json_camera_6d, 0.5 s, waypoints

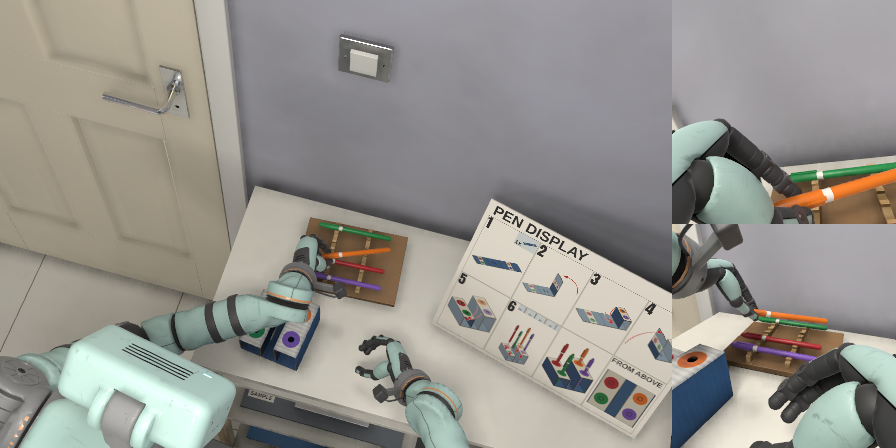R 49 240 1669, -71 16 69, 25 -85 46, 26, tips 13 20 104, 18 59 106, 3 58 105. L -16 58 1760, 44 13 89, 23 94 -25, 1, tips 13 -28 104, 14 -48 106, 5 -37 58. Base. Camera 1678, 3 -46 -89
{"right": {"position": [0.049, 0.240, 1.669], "rotation": [-0.659, -0.495, -0.565, 0.251, -0.854, 0.456], "gripper": 0.026, "thumb": [0.013, 0.020, 0.104], "index": [0.018, 0.059, 0.106], "middle": [0.003, 0.058, 0.105]}, "left": {"position": [-0.016, 0.058, 1.760], "rotation": [0.869, -0.317, -0.381, 0.233, 0.940, -0.251], "gripper": 0.001, "thumb": [0.013, -0.028, 0.104], "index": [0.014, -0.048, 0.106], "middle": [0.005, -0.037, 0.058]}, "base": [0.000, 0.000, 0.000]}

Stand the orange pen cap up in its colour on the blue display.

{"right": {"position": [0.048, 0.240, 1.669], "rotation": [-0.659, -0.496, -0.565, 0.251, -0.854, 0.456], "gripper": 0.026, "thumb": [0.013, 0.020, 0.104], "index": [0.018, 0.059, 0.105], "middle": [0.004, 0.058, 0.105]}, "left": {"position": [-0.034, 0.074, 1.685], "rotation": [0.924, 0.279, -0.261, -0.289, 0.957, 0.001], "gripper": 0.000, "thumb": [0.013, -0.033, 0.103], "index": [0.014, -0.042, 0.105], "middle": [0.005, -0.037, 0.058]}, "base": [0.000, 0.000, 0.000]}
